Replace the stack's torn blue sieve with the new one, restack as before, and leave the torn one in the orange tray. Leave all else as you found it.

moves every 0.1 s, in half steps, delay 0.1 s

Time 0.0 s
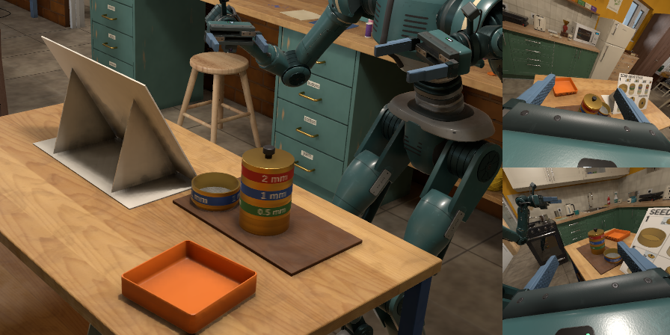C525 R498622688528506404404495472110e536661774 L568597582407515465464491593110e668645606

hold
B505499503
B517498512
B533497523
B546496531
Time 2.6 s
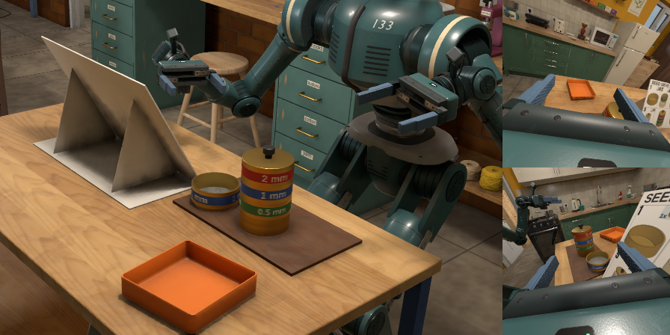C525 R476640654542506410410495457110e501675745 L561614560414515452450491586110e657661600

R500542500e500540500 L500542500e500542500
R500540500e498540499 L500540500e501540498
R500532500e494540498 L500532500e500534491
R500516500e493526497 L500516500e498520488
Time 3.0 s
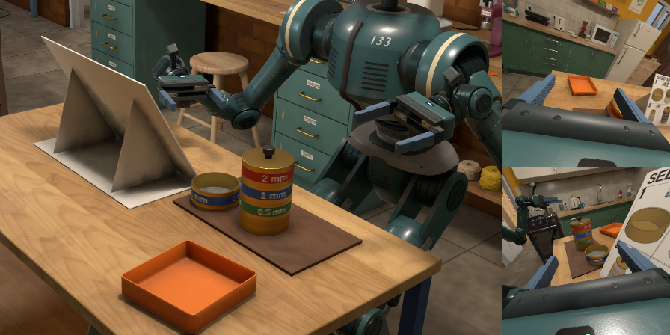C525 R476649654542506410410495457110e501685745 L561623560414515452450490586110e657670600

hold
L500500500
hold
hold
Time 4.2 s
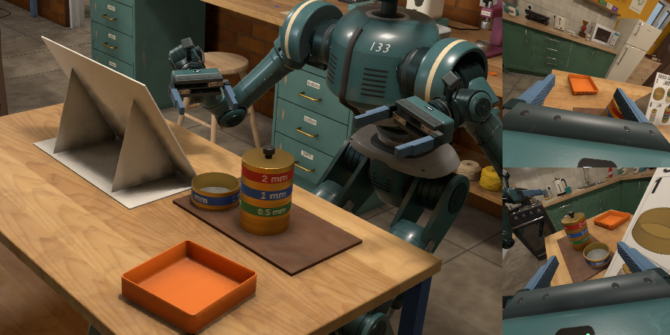C525 R484644641532527409406501467110e492682742 L561624560414515452450491586110e656672598

R543472431531518503500
R544474430531518503500
R543476431531518503500
R541480435531518505500
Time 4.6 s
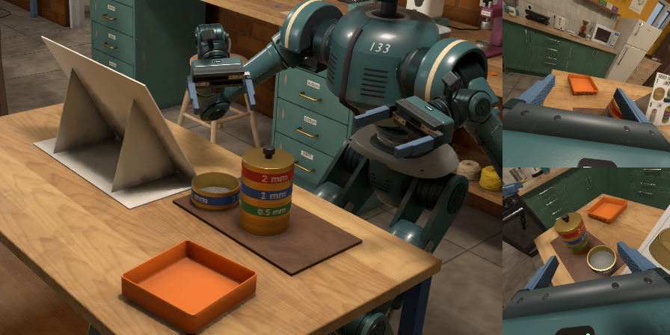C525 R493639626520548415402506481110e480671724 L561624560414515452450491586110e656672598

R542484438531518505500
R542490440531516503500
R539492441531516503500
R539496441533518504500
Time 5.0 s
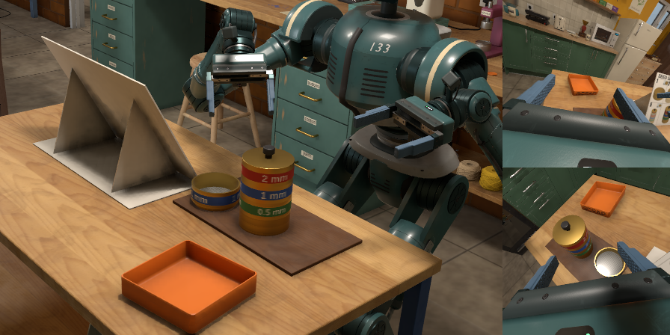C525 R502636612508568427400506495110e477656701 L561624560414515452450491586110e656672598

R540500443531518503500e521418417
R538504447531516503500e516410437
R534506452529514504500e522410444
R529506458525514502500e526426455
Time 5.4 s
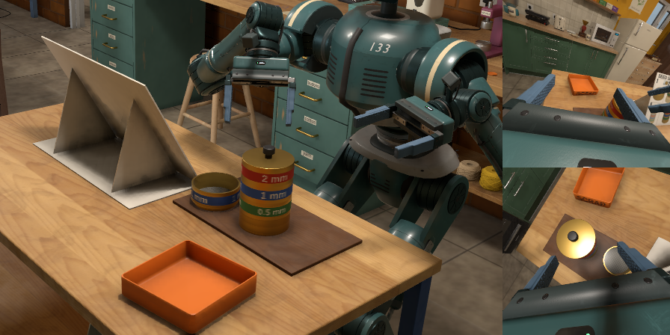C525 R510636600498584445400504509110e481639683 L561624560414515452450491586110e656672598

R525508467521512502500e530446461
R519506478514508502500e525466472
R512506481509504500500e520480480
R507502490504502500500e511490490
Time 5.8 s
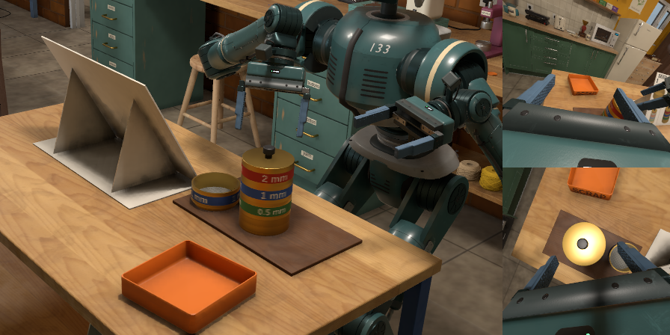C525 R515637593492591458402500518110e487626674 L561624560414515452450490586110e656672598

Re503496497
hold
hold
R500512496
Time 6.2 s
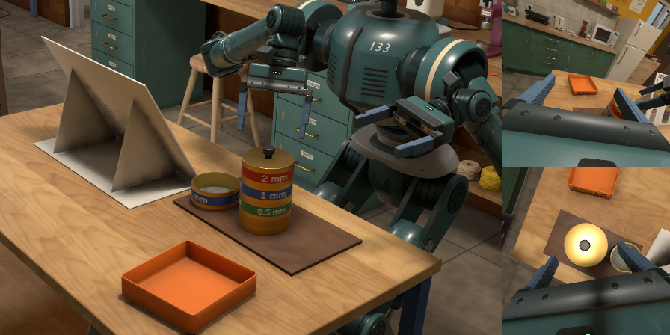C525 R516637593492591460402500518110e489624672 L561624560414515452450491586110e656672598

R501526494
R502538490
R501546487
R500546485500498500500
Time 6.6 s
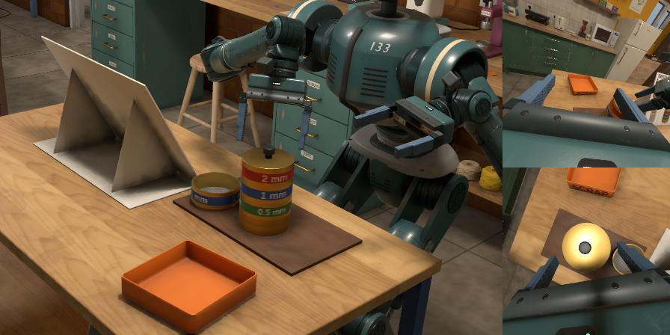C525 R516644591492591459402500518110e489627672 L561624560414515452450490586110e656672598

R500544485
R498536488
R498530490
R498524495
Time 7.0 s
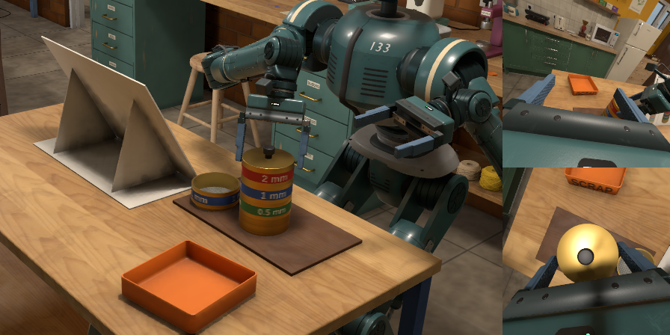C525 R516652588492591460402500517110e489631672 L561624560414515452450490586110e656672598

R501520498
R500512500
hold
hold
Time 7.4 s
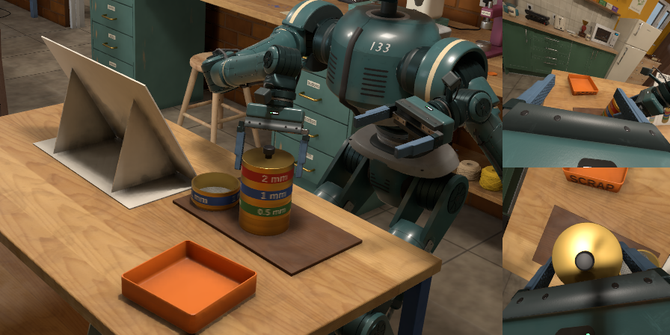C525 R516656587492591459402500517110e489634672 L561624560414515452450491586110e656672598

R500498500500500500460
R500498500500500500460
R500500500500500500460
R500500500500500500490
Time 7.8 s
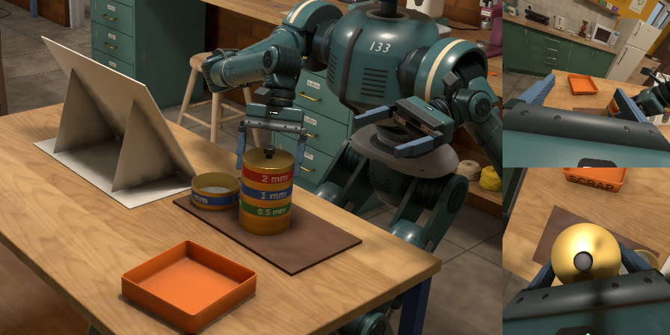C525 R515656587492591459402500517102e489634673 L561624560414515452450491586110e656672598

R500500500500500500490
R500500500500500500490
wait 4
R500486500
R500470500 L498500499
R500452500 L488506503502500494500
R500440500 L473514508505500489500
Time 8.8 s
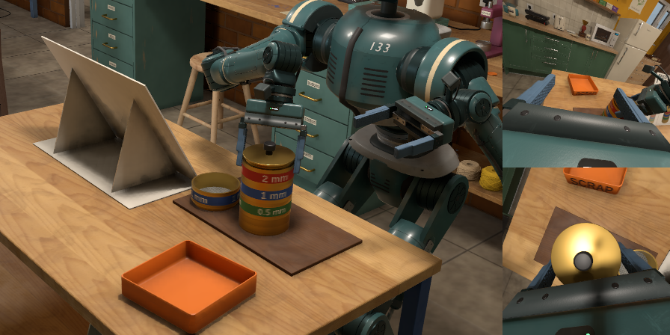C525 R515653587493591459402500517102e489632672 L561624560414515452450490586110e656672598

R496432505500506500500 L452522516508502482500
R489432515500510500500 L438530523511504474500
R472456538500512500500 L434534526512502472500
R456482561500512500500e452496545 L438536527512502472500e442448438
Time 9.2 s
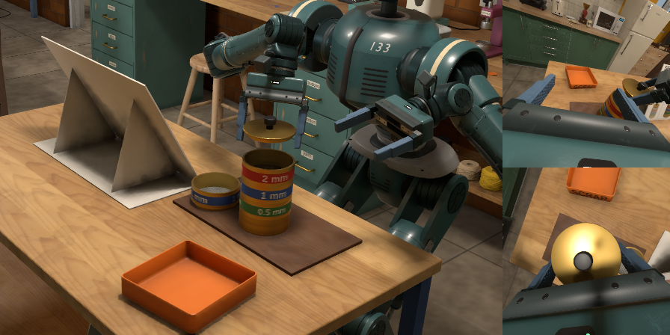C525 R515639589491591460402500521102e490623671 L551629563416529454450492586110e654662588

R444500574500512500500e435488570 L438536532513502471500e407484449
R440504583501512498500e434486582 L435538539514504467500e379498456
R438506588501514498500 L436538546514504467500
R436510588502514501500 L438540552514504467500
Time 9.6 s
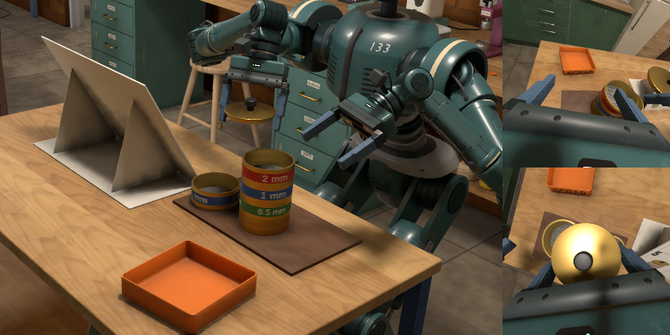C525 R504637604488591460405500530102e478621685 L537637570424551459450495586110e636656576

R438510588502514501500 L443540556514504467500
R438508588501514498500e460490598 L447538557514504467500e398476493
R437508590501514498500 L456532557513502471500e421462492
R438506588502514501500 L466526548510502476500e439462495
